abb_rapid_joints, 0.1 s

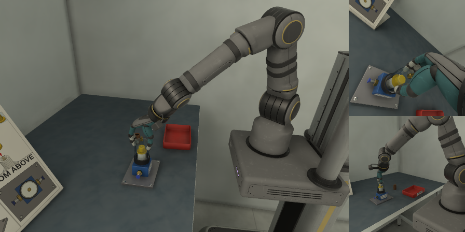R joints -47 17 -25 114 -37 31 78, 490 125 965, -1 3 -100, 92 -40 -2, 38, tips 13 14 104, 18 65 105, 3 65 104. Torso joints 560. Base. Camera 362 700 1371, 5 -89 -46, -100 -8 5
MoveAbsJ [-47.4,16.7,-25.3,113.9,-37.5,30.8,77.8], vmax, fine, tool0;
g_MoveTo 37.9;
Set_thumb [12.6,14.4,104.4];
Set_index [17.7,65.1,105.3];
Set_middle [3.0,64.6,104.1];
Set_torso [560.1];
Set_base [0.0,0.0,0.0];

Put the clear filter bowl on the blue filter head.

MoveAbsJ [-52.2,29.0,-28.1,98.1,-28.7,56.8,102.9], vmax, fine, tool0;
g_MoveTo 23.0;
Set_thumb [16.0,40.8,97.3];
Set_index [16.9,48.3,102.0];
Set_middle [3.4,56.9,102.3];
Set_base [0.0,0.1,0.0];
